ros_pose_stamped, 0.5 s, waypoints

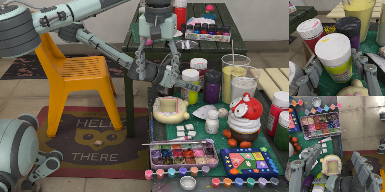R 698 -106 242, 0 0 -100, -94 33 0, 73. L 826 158 75, 74 47 -48, 53 -85 0, 60. Camera 658 -894 631, 0 87 -50, 100 -1 -1
right_pose: {position: {x: 0.6982, y: -0.1057, z: 0.2419}, orientation: {x: 0.578, y: -0.816, z: 0.000, w: 0.001}}
right_gripper: {position: 0.0728}
left_pose: {position: {x: 0.8255, y: 0.1579, z: 0.0753}, orientation: {x: -0.827, y: -0.237, z: -0.489, w: 0.141}}
left_gripper: {position: 0.0603}

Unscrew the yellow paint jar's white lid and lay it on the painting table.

right_pose: {position: {x: 0.6981, y: -0.1056, z: 0.2420}, orientation: {x: 0.578, y: -0.816, z: 0.000, w: 0.001}}
left_pose: {position: {x: 0.8253, y: 0.1576, z: 0.1232}, orientation: {x: -0.827, y: -0.237, z: -0.489, w: 0.141}}
left_gripper: {position: 0.0510}
